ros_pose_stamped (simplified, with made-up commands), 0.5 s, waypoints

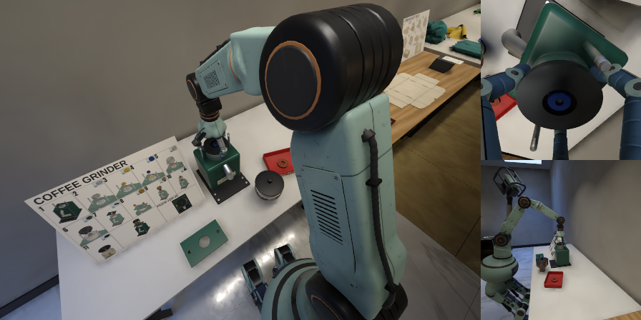R 481 106 950, 0 0 -100, 97 23 0, 77, tips 0 -47 146, 39 23 146, -41 23 146. Base. Head -22 53. Camera 44 182 1452, 55 -22 -80, -37 -93 0
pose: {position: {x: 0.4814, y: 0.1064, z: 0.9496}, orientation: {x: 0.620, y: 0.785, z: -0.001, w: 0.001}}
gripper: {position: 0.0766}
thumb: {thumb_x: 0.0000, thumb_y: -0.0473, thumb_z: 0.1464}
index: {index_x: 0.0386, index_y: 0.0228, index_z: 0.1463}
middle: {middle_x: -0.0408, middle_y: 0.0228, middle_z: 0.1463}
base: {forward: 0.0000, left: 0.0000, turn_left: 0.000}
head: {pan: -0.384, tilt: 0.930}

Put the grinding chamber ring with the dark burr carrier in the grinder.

pose: {position: {x: 0.4799, y: 0.1059, z: 0.9737}, orientation: {x: 0.615, y: 0.789, z: -0.001, w: 0.001}}
gripper: {position: 0.1055}
thumb: {thumb_x: 0.0000, thumb_y: -0.0677, thumb_z: 0.1464}
index: {index_x: 0.0584, index_y: 0.0339, index_z: 0.1464}
middle: {middle_x: -0.0578, middle_y: 0.0331, middle_z: 0.1464}
base: {forward: -0.0001, left: -0.0001, turn_left: 0.000}
